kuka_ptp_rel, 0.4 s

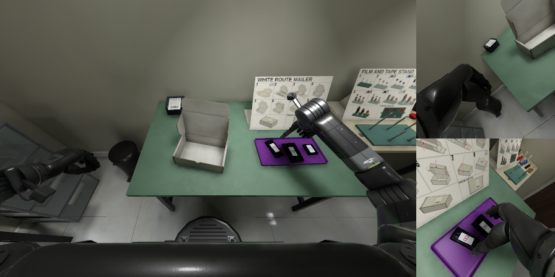R joints 37 52 -35 101 30 -98 97, 489 -395 141, 12 17 -98, 37 -92 -11, 95, tips 15 -8 124, 21 101 126, 3 102 126, -13 102 122, -28 101 104. L joints 43 119 -76 137 29 -10 62, 288 398 202, 20 -4 -98, -96 20 -21, 0, tips 14 -44 124, 22 -53 126, 4 -50 125, -12 -51 122, -27 -53 109. Torso joints 358. Base. Head 0 52. Camera 68 0 644, 62 0 -79, 0 -100 0

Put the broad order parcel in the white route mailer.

R: PTP_REL {A1 5.19, A2 -3.52, A3 -5.07, A4 -11.29, A5 -5.42, A6 -7.14, A7 2.45}
L: PTP_REL {A1 -0.07, A2 0.07, A3 0.11, A4 0.03, A5 0.06, A6 0.02, A7 0.00}
L: GRIP(0.2)
